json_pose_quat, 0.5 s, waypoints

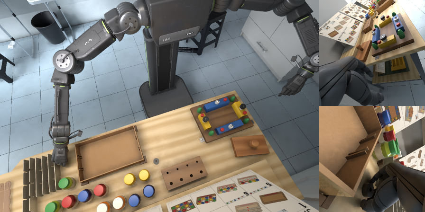R 410 -709 -28, -8 -41 -91, 98 -18 0, 26, tips 12 12 104, 13 65 105, 5 37 62, -8 34 55, -18 33 50. L 473 465 76, 0 0 -100, -51 86 0, 26, tips 13 -12 105, 13 -65 105, 5 -37 62, -8 -33 55, -18 -33 50. Base. Camera 695 -289 845, -42 14 -90, 33 94 -1
{"right": {"position": [0.410, -0.709, -0.028], "rotation": [0.138, 0.750, 0.625, -0.165], "gripper": 0.026, "thumb": [0.012, 0.012, 0.104], "index": [0.013, 0.065, 0.105], "middle": [0.005, 0.037, 0.062], "ring": [-0.008, 0.034, 0.055], "little": [-0.018, 0.033, 0.050]}, "left": {"position": [0.473, 0.465, 0.076], "rotation": [0.001, 0.264, -0.965, -0.001], "gripper": 0.026, "thumb": [0.013, -0.012, 0.105], "index": [0.013, -0.065, 0.105], "middle": [0.005, -0.037, 0.062], "ring": [-0.008, -0.033, 0.055], "little": [-0.018, -0.033, 0.050]}, "base": [0.000, 0.000, 0.000]}

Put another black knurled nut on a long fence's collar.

{"right": {"rotation": [0.138, 0.750, 0.625, -0.166], "gripper": 0.018, "thumb": [0.013, 0.018, 0.104], "index": [0.013, 0.059, 0.105], "middle": [0.005, 0.036, 0.062], "ring": [-0.008, 0.034, 0.054], "little": [-0.018, 0.033, 0.049]}, "left": {"ring": [-0.008, -0.034, 0.056], "little": [-0.018, -0.033, 0.049]}}
